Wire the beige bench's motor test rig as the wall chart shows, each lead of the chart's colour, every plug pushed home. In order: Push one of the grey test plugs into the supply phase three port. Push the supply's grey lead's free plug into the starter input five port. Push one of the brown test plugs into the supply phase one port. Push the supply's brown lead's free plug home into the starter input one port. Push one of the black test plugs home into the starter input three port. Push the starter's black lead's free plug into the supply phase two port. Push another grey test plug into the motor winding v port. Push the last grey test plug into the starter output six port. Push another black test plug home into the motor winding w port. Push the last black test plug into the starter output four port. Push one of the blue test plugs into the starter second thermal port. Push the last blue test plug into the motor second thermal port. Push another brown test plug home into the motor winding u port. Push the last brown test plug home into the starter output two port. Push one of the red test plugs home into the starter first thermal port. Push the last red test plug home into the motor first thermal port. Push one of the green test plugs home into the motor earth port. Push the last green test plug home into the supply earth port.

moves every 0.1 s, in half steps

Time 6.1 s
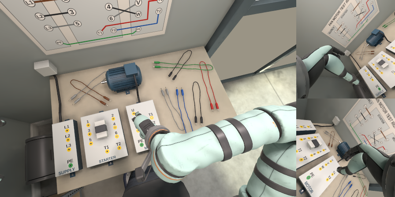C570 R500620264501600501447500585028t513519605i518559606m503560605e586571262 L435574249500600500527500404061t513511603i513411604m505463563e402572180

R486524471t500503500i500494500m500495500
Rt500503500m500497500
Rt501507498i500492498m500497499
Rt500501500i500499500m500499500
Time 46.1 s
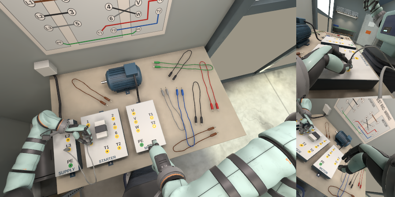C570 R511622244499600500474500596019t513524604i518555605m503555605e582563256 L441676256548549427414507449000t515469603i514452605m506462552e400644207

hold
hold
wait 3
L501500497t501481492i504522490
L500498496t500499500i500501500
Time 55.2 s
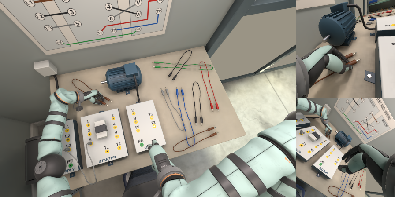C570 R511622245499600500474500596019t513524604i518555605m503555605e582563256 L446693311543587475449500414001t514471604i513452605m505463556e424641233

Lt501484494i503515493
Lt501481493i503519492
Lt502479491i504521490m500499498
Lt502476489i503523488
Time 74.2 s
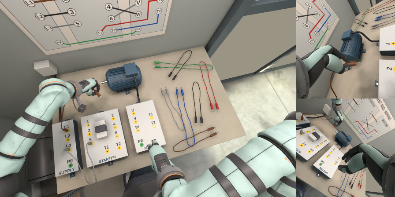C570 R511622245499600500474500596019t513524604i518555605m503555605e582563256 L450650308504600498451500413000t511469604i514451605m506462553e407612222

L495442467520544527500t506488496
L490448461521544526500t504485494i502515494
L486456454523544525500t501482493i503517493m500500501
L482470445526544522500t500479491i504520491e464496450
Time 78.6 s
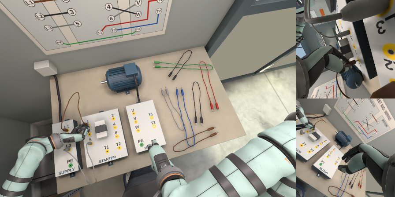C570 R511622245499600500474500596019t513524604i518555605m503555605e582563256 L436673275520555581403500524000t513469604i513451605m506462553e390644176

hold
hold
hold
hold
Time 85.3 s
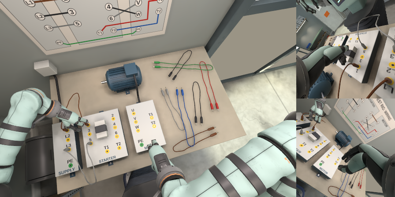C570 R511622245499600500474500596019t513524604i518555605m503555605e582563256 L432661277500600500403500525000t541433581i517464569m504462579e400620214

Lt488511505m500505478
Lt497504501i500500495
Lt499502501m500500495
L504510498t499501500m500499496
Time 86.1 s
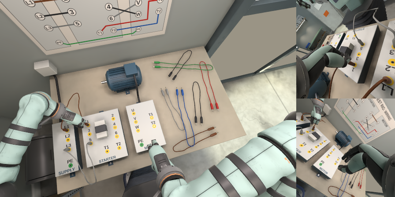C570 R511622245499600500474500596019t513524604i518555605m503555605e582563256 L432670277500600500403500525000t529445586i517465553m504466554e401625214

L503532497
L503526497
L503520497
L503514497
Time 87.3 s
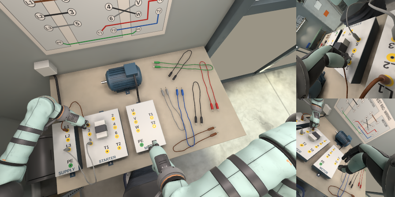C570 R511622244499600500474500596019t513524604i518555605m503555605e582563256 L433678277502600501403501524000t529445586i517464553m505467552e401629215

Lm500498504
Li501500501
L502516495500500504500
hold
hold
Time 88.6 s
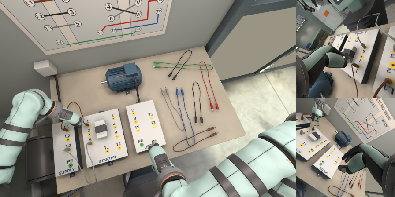C570 R511622244499600500474500596019t513524604i518555605m503555605e582563256 L433662277499600500403499524000t529445586i518465554m504466555e400620214

hold
hold
hold
hold
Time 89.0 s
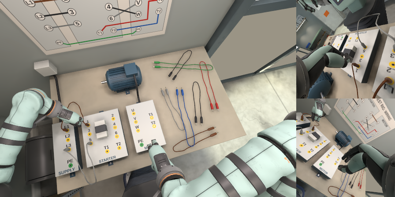C570 R511622245499600500474500596019t513524604i518555605m503555605e582563256 L432662277500600500403500524000t529445586i518465554m504466554e400620214

hold
Lt499501502i499502503
Lt499512510i500504521m500500501
Lt495532519i500489544m501499504
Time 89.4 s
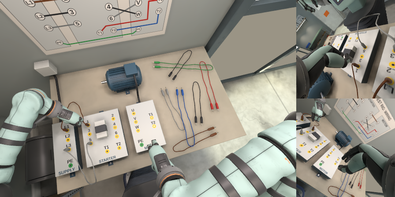C570 R511622245499600500474500596019t513524604i518555605m503555605e582563256 L432662277500600500403500524000t529448588i517468558m504466554e400620214

Lt492552518i498457549m501499505
Lt484553509i496445533m501498506
Lt488538500i496455509m500498505
Lt491520496i497477496
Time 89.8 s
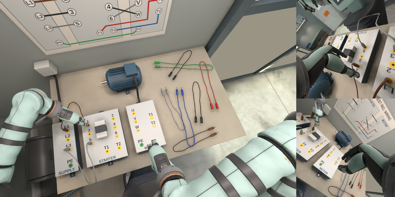C570 R511622244499600500474500596019t513524604i518555605m503555605e582563256 L432662277500600500403500524047t517502606i514420607m505465560e400620214

hold
hold
hold
hold
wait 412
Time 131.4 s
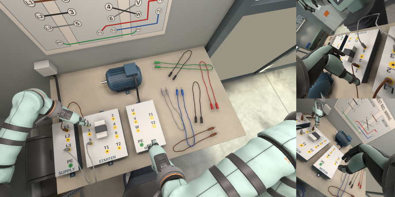C570 R511622245499600500474500596019t513524604i518555605m503555605e582563256 L432662277500600500403500524058t513510603i513415605m505464562e400620214

R512502514 L504480494t500490501i500505500
R524506531 L505462491500498500500t500484501i500511500
R533506543 L508458493500492500500t500485501i500511500
R539510553 L510460494500482500500t500488500
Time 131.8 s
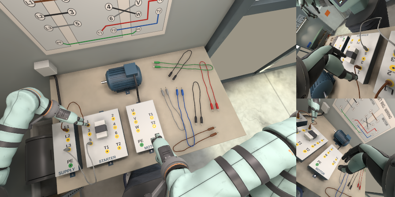C570 R515623251499600500474500596019t513524604i518555605m503555605e589566258 L433656276500600500402500522040t513497605i513425606m505464562e399617213

R545514568 L508466493500468500500t500488500i500506499
R552516580 L505472491500458500500t500487500i500510500
R557516587 L503476492500450500500t500488500i500512500
R560516588 L505478491500448500500t500491500i500512500
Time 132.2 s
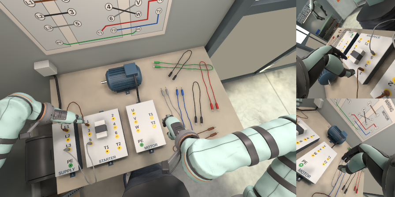C570 R525627268499600499474500596019t513524604i518555605m503555605e606575258 L434650275499600500400499491022t513484605i513435606m505464562e395614205

R560518588 L507478491501446497500t500501500i500504500
R559518591502500499500 L509478490501446497500t500490498i501511498m500500499
R559518591 L508480488500448500500t499500500i499503500m500500501
R559518591 L507480486500448500500t499496500i499504500
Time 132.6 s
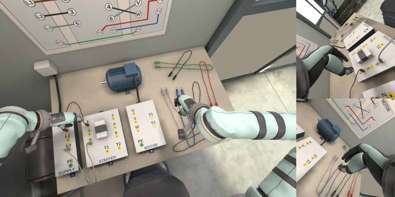C570 R538632288499600499473501596019t513524604i518555605m503555605e619584255 L435646273499600500412499452010t513477604i514445605m505464562e391609195

R559518591 L509480485499450498500t501492498i501508498m500499500
R558518589502500499500 L512480482499456498500t502476491i504524490m500500498
R558518589 L519474473500472500500t500498499i500503499m500499500
R555516588 L523468467500486500500t499507502i498492502m500500501
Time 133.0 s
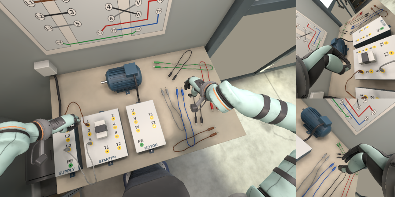C570 R551637309500600499473501596019t513524604i518555605m503555605e625589253 L438642269500600500432500427000t513466601i515457601m505464561e390604187

R550514579 L516478476i498488504
R540510566
R521504537 L499496498
hold
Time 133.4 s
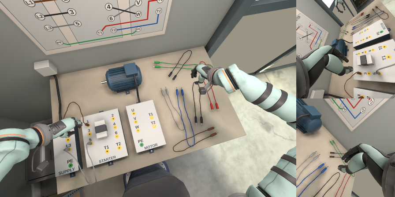C570 R559640323500600499473501596019t513524604i518555605m503555605e625592254 L440639266500600500434500425009t512476604i513446605m505463563e390602185

R499496498
hold
hold
hold
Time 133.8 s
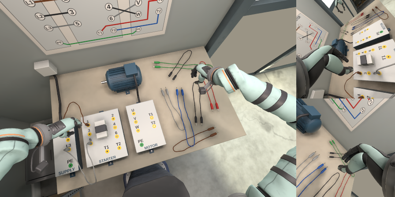C570 R559639323500600500473500596019t513524604i518555605m503555605e625593254 L440639266500600500434500425010t513477604i513445605m505463563e390602185

hold
hold
hold
R498496496
hold
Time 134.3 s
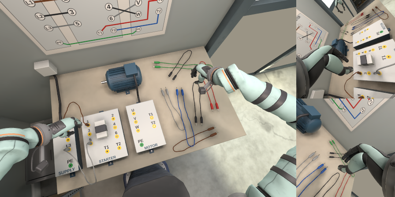C570 R559640323500600500473500596019t513524604i518555605m503555605e625592254 L440639266500600500434500425010t513477604i513445605m505463563e390602185

hold
hold
B500497500
B500488500
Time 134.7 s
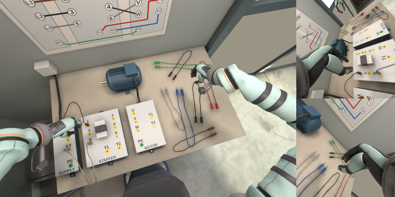C570 R559639323500600500473500596019t513524604i518555605m503555605e625592254 L440640266500600500433500425010t513477604i513445605m505463563e391602186

B500475500
B500462501
B500452501
B500445501
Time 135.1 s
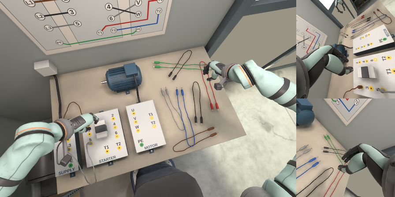C570 R577639328500600500473500596019t513524604i518555605m503555605e640593258 L458639271500600500434500425010t513477604i513445605m505463563e406602190

B501440500
B501439500
B500440501
L497498497 B500444501
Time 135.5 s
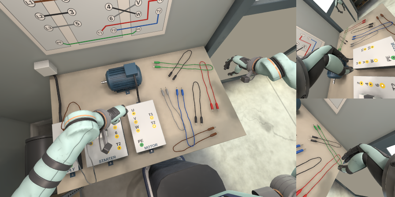C570 R603640336500600500473500596019t513524604i518555605m503555605e665592266 L484639279500600500434500425010t513477604i513445605m505463563e431602197

B500452501
B500462500
L491500495 B500472500
B500485500
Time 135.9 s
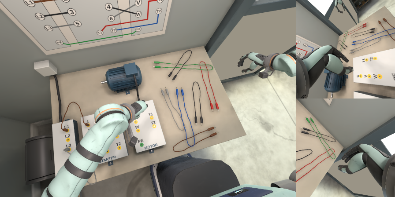C570 R618640340499600500473500596019t513524604i518555605m503555605e682592271 L499639283500600500434499425010t513477604i513445605m505463563e448602201

hold
hold
hold
hold
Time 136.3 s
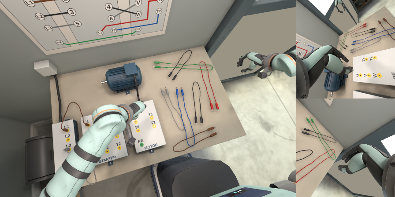C570 R616639339500600500473500596019t513524604i518555605m503555605e683592272 L498640282500600500434500425010t513477604i513445605m505463563e449602201

hold
hold
hold
hold
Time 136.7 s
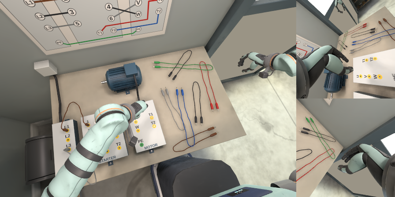C570 R618640340500600500473500596019t513524604i518555605m503555605e683592271 L499639283500600500434500425010t513477604i513445605m505463563e449602201

hold
Le499514507
Le496532510
Re498506505 Le495548515
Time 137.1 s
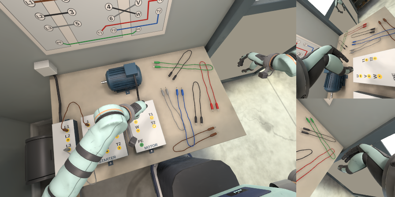C570 R617640340500600500473500596019t513524604i518555605m503555605e683593272 L499640282500600500434500425010t513477604i513445605m505463563e449606202

Le497554519
Le500558522
Le502572525
Re497496499 Le508572529
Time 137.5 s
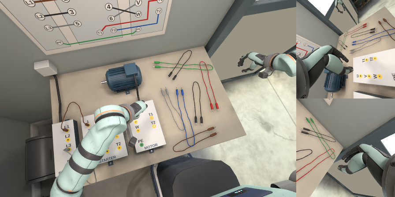C570 R617640339500600500473500596019t513524604i518555605m503555605e684593272 L498640282500600500434500425010t513477604i513445605m505463563e448619206

Le511574532
Le514558529
hold
hold
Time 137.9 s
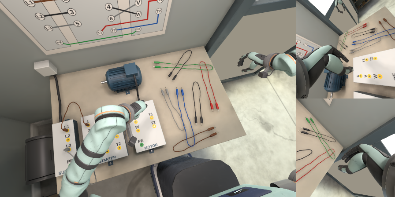C570 R617639340500600500473500596019t513524604i518555605m503555605e683592271 L498639283500600500434500425010t513477604i513445605m505463563e450630211

hold
hold
L518504501
L536514505
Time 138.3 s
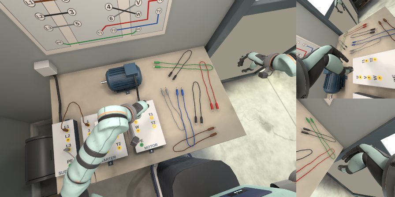C570 R617639340500600500473500596019t513524604i518555605m503555605e683592272 L501641283500600500434500425010t513477604i513445605m505463563e451630211

L552520507499504498500
L562522509496510495500e525530546
L576528512492518490500
L586536515488524487500
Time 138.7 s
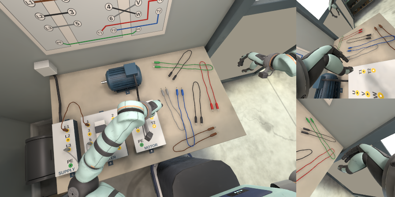C570 R617639340500600500473500596019t513524604i518555605m503555605e683592272 L516647286505600494427500432010t513477604i513445605m505463563e455636221

L593538516486528486500
L596538517484530487500
L596538517482530488500
L595538515482532488500e575534567
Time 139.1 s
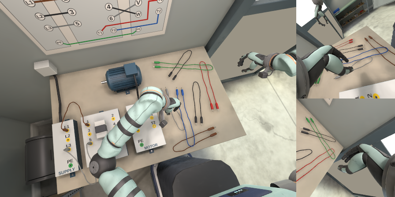C570 R617640340500600500473500596019t513524604i518555605m503555605e683592271 L538656289511597479413499451010t513477604i513445605m505463563e468642235

L595538515480532489500e584532563
L594538518480532489500
L596538517481532490500
L595540515480532493500
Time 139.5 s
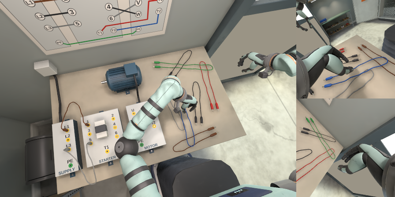C570 R617640340500600500473500596019t513524604i518555605m503555605e683592271 L559665293510591460403500475010t513477604i513445605m505463563e487647249

L596540517479530496500
L596540519481528495500
L593538516483526496500
L584540509484524498500
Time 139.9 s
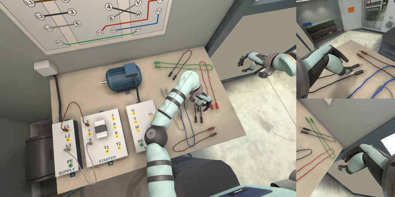C570 R618640340500600500473500596019t513524604i518555605m503555605e683592271 L580675297502583444400500497010t513477604i513445605m505463563e515643259

L558546494489518500500
L530548483494512500500e579484498
L510544481498506501500e532498498
L499534481e495512498
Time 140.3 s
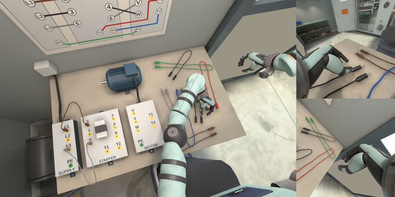C570 R618640340500600500473500596019t513524604i518555605m503555605e683592272 L587685294497580440400500505010t513477604i513445605m505463563e533640259

L496518484
hold
L498498496500500500500
L498496496
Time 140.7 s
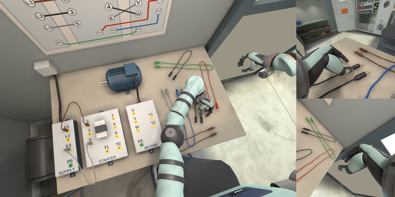C570 R618640340500600500473500596019t513524604i518555605m503555605e683592271 L586687293497580440400500505010t513477604i513445605m505463563e531642259

hold
hold
hold
hold
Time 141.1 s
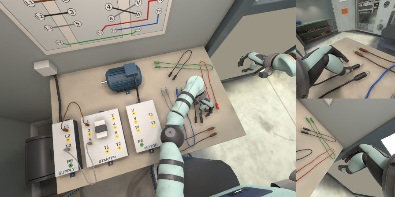C570 R617640340500600500473500596019t513524604i518555605m503555605e683592271 L586687293497580440400500505010t513477604i513445605m505463563e531642259

hold
L497496493
hold
L496496495
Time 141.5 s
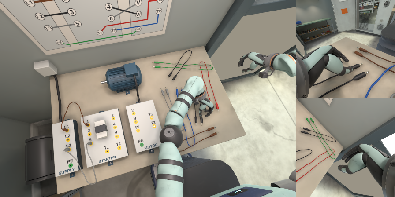C570 R618640340500600500473500596019t513524604i518555605m503555605e683592271 L586687293497580440400500505010t513477604i513445605m505463563e530643259

hold
hold
L498508490
L498518486499500498500
L498518486
